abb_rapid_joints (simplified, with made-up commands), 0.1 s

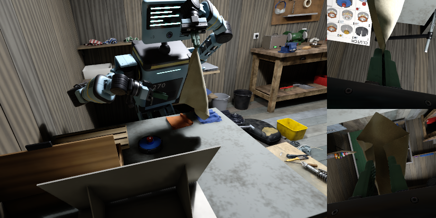R joints 101 67 -56 108 -47 57 131, 507 -203 242, 17 90 -40, -98 18 -1, 22. L joints 156 9 -77 78 -93 85 -129, 545 -50 455, 64 -28 -71, 39 92 -1, 2. Torso joints 360. Base. Camera 1261 -553 558, -83 38 -42, 44 89 -7
T_ROB_R: MoveAbsJ [100.9,66.9,-56.0,107.8,-47.0,57.3,131.4], v10, fine, tool0;
T_ROB_R: g_MoveTo 22.0;
T_ROB_L: MoveAbsJ [156.1,9.3,-77.1,78.4,-92.6,85.3,-128.8], v10, fine, tool0;
T_ROB_L: g_MoveTo 1.8;
Set_torso [359.5];
Set_base [0.0,0.0,0.0];

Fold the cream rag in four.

T_ROB_L: MoveAbsJ [156.1,9.3,-77.1,78.4,-92.6,85.3,-128.9], v10, fine, tool0;
T_ROB_L: g_MoveTo 0.0;
